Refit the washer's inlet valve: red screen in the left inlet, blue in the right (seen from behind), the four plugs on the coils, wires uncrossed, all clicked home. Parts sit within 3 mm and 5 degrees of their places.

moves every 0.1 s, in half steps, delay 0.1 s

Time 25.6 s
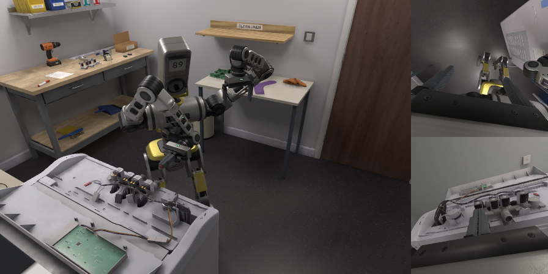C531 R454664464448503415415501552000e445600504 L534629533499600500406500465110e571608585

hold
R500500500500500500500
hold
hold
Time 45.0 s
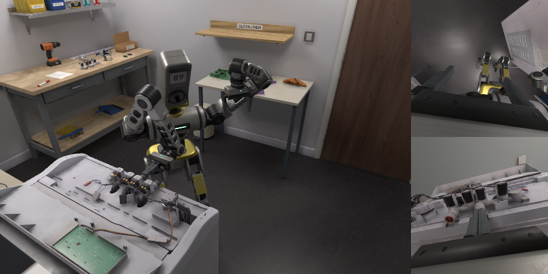C531 R435678468448500415415500552000e441609506 L534642533499600500406500465110e571621585

hold
hold
hold
R500500500
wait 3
R499500498500500500512
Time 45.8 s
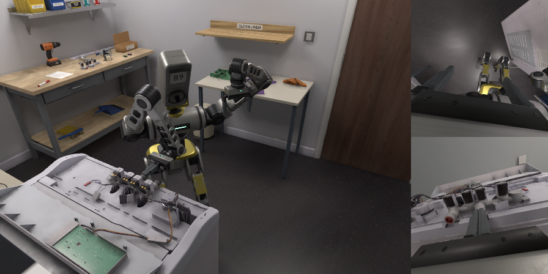C531 R435678468448501415415500552000e441609506 L534642533499600500406500465110e571621585

hold
hold
hold
R501500502
R503500503
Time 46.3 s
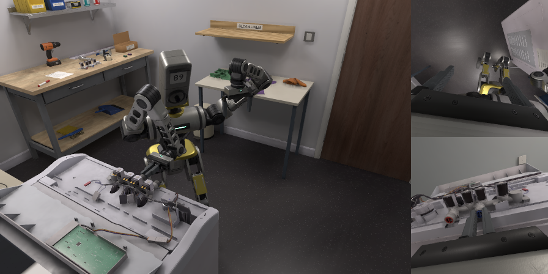C531 R435678468448501415415500552012e441609506 L534642533499600500406500465110e571621585

R504500505
hold
R501500502
R500500500500500500488
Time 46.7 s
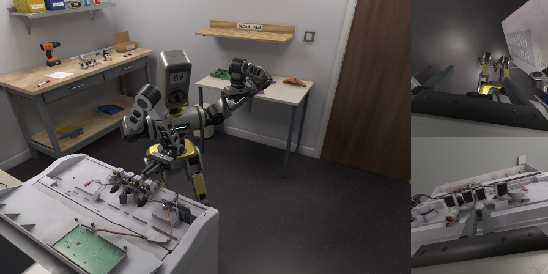C531 R435678468448501415415500552012e441609506 L534642533499600500406500465110e571621585

hold
hold
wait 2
R497500497
R494500492
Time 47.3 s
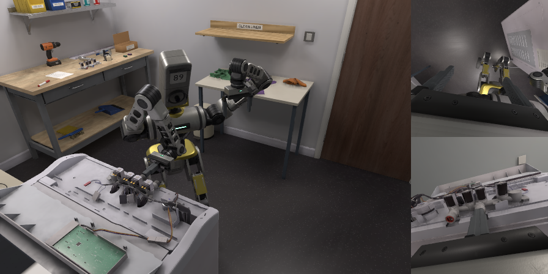C531 R435678468448501415415500552000e441609506 L534642533499600500406500465110e571621585

R493500488
R489500483
R485502479
R484502474
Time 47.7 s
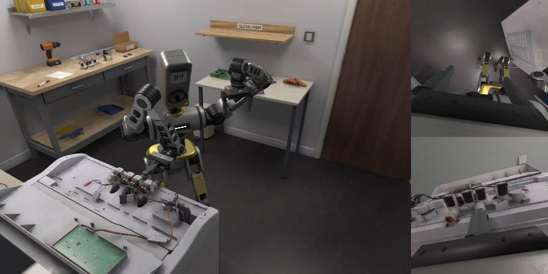C531 R435678468448501415415500552000e441609506 L535642533499600500406499465110e571621585

R483502473
hold
hold
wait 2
R494502489
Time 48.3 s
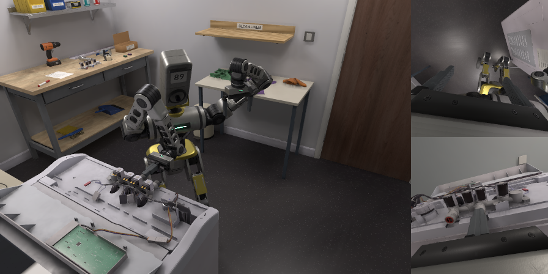C531 R435677468448501415415500552000e440609506 L535642533499600500406499465110e571621585

R502502506
R512502521
R518500532
R515498524
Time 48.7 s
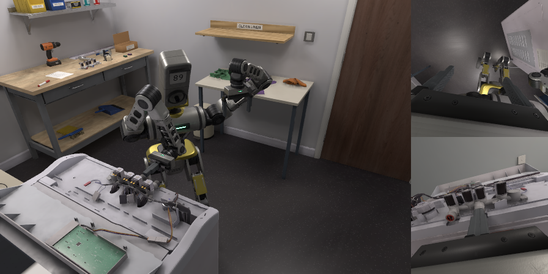C531 R436678471448501415415500552000e442610506 L534642532499600500406500465110e571621584

R508500509
R500500500
R500500500
hold
hold
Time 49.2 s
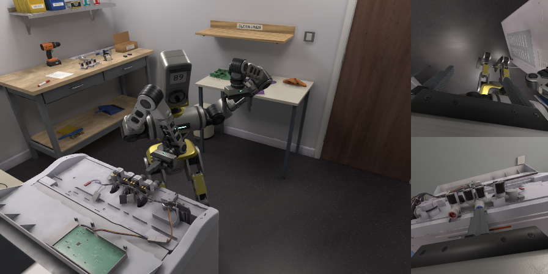C531 R438678473448501415415500552000e444610508 L534642533499600500406500465110e571621585

hold
R500494500e501494502 L500494500e500494500
R500484500e501482502 L500484500e500482500
R500472500e501470502 L500470500e500470500
R500460500e498462501 L500460500e500462500
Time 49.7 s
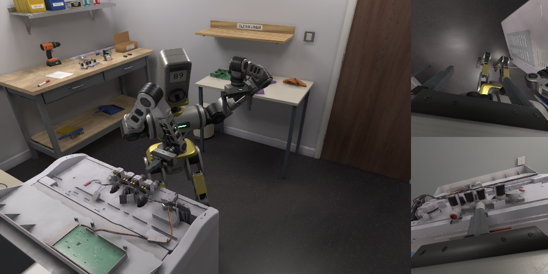C531 R438675473448501415415500552000e444608508 L534640533499600500406500465110e571620585

R500450500e494454502 L500452500e499456498
R500448500e491450502 L500450500e497454497
R500452500e494454502 L500450500e499454498
R499456498e498458501 L500456500e499456498
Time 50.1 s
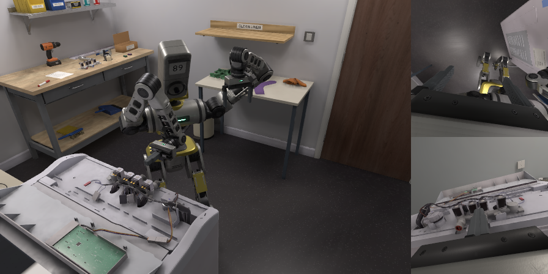C531 R438665473448501415415500552000e442599509 L534629533499600500406500465110e570611584

R499458498e500458500 L500458500e500458500
R500460500e503460497 L500462500e500460500
R500460500e504460499 L500460500e500458500
R500460500e503458500 L500458500e500458500
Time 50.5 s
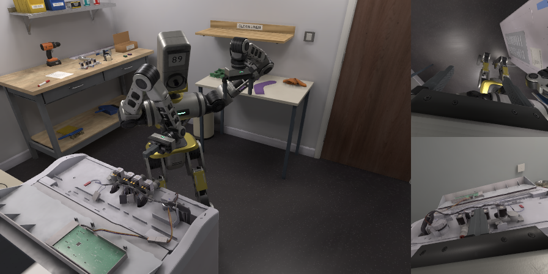C531 R438656473448501415415500552000e442589509 L534620533500600500406500465110e570601584

R500458500e500458500 L500458500e500458500
R500458500e500460500 L500458500e500458500
R500456500e500458500 L500458500e500458500
R500458500e500458500 L500458500e500456500
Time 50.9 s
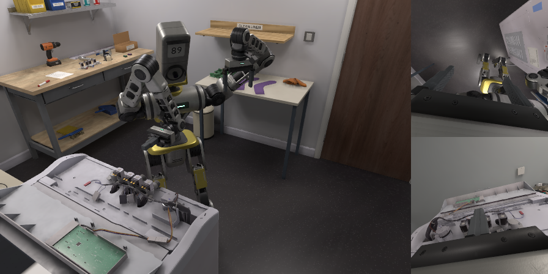C531 R438647473448501415415500552000e442580509 L534611533499600500406500465110e570592584

R500460500e502460499 L500460500e500458500
R500460500e502460499 L500460500e500458500
R500460500e503460500 L500460500e500458500
R500466500e509464498 L500466500e503462500
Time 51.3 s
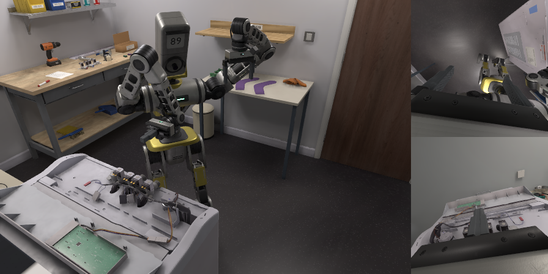C531 R438638473448501415415500552000e442571508 L534602533500600500406500465110e570583584

R500478500e512476496 L500478500e504470502
R500490500 L500490500
hold
hold
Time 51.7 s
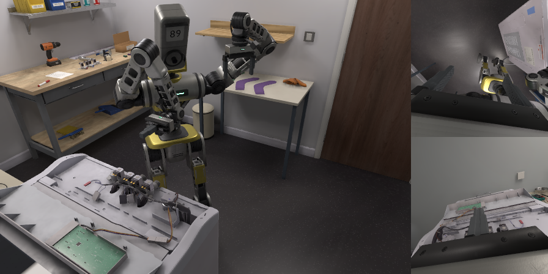C531 R438634473448501415415500552000e444566508 L534598533499600500406500465110e571577585

hold
hold
R501504489511500494536 L498512468497508503500
R503510475521500488500 L495526437494514505500
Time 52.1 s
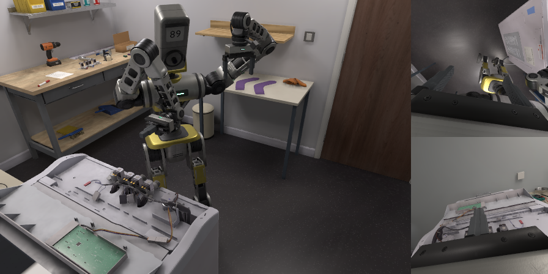C531 R437634473448501415415500552000e444566508 L534598532499600500406499465110e571577585

R502514465529500482500 L494536413492520506500
R501516463532500479500 L493538405491522508500e498498450
R502516465532500479500 L492538404491522508500e495498450
R504516463532500479500 L492538404491522508500e494504445
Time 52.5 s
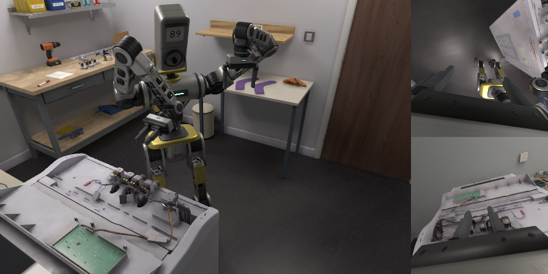C531 R438637465449527418415500552036e430562502 L533606514494600495402493479110e571578576

R505516465535498479500 L492540401489522509500e495510440
R505514465535498479500e404520454 L492540401488522507500e495512440
R504514466532500479500e408530453 L493538403488524507500e491512438
R504514466532500479500e416540457 L490538402488524507500e488516438
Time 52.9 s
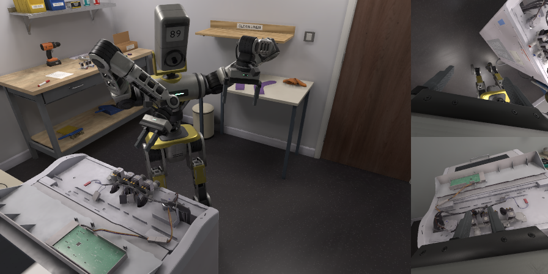C531 R439640458456553428415500552036e411563495 L531614493487599489401487496110e570579563

R506514467532500479500e423544462 L492540404489522509500e486520434
R505514468533500481500e435542470 L492538404491522508500e483522434
R505514468533500481500 L492534411491520508500
R506514469532500479500 L494528425491516505500
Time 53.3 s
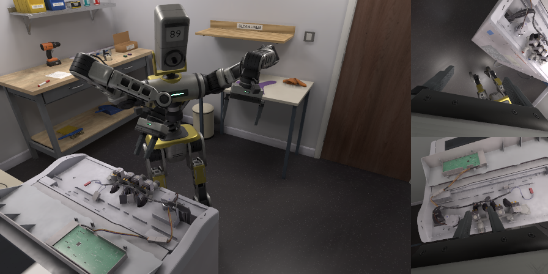C531 R440643451465575444415500552036e394572487 L530623473479597486403481514110e567583549

R506518469532500479500 L497518458494510502500
R505520471532500479500 L499506486
R503522472534500478500
R500528472535498479500
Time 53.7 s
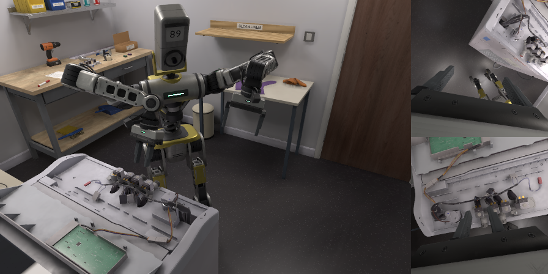C531 R441647444478591464415500552036e386580483 L529626465476596484404480521110e564586541

R499538470533498481500
R499542473530500480500
R497540477527500483500
R496532483523500487500
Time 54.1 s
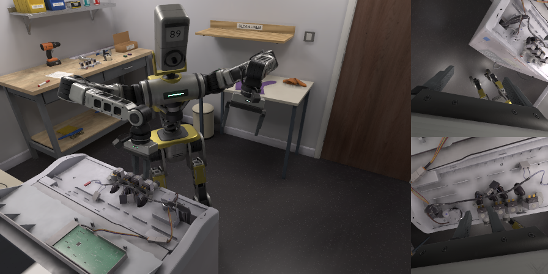C531 R441655438493599487415500552036e382589479 L529626465477596484404480521110e564586541

R500518490512500493500
R500506497
hold
hold
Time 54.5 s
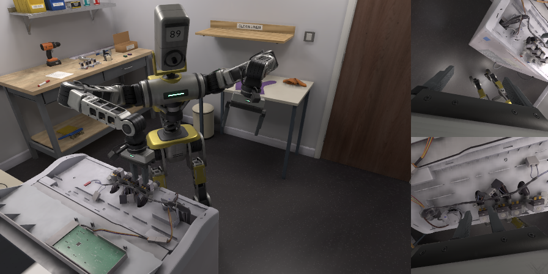C531 R441658436497600495414500552036e382593477 L529626465477596484404480521110e564586541

hold
R501508504494500502500
R502516509489500506500
R503524513485500510500
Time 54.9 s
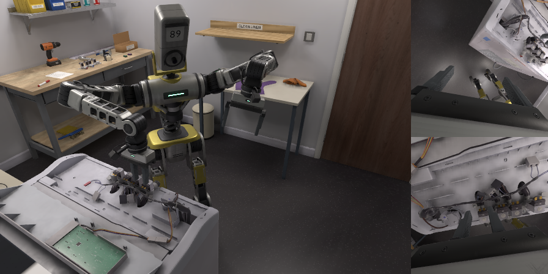C531 R441660437496600493414500552036e382593477 L529626465477596484404480521110e564586541

R504528515483502511500e505504496
R503528513482502509500e506506495
R502524509486500509500
R498522501
